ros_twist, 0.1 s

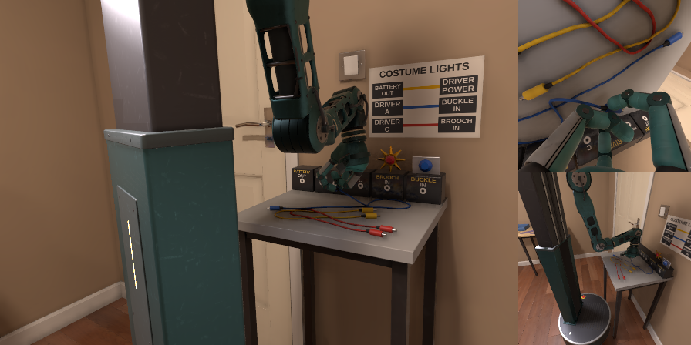R 394 184 43, 0 46 -89, 1 89 46, 23, tips 0 29 105, 12 7 133, -15 8 137. Base. Camera -265 -487 273, 52 84 -18, 84 -54 -5

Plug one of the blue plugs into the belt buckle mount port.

twist: {linear: {x: 0.151, y: -0.179, z: -0.004}, angular: {x: 0.13, y: 0.00, z: -1.36}}
gripper: {position: 0.008}
thumb: {thumb_x: 0.000, thumb_y: 0.000, thumb_z: 0.000}
index: {index_x: 0.000, index_y: 0.000, index_z: 0.000}
middle: {middle_x: 0.000, middle_y: 0.000, middle_z: 0.000}
cmd_vel: {linear: {x: 0.000, y: 0.000}, angular: {z: 0.00}}
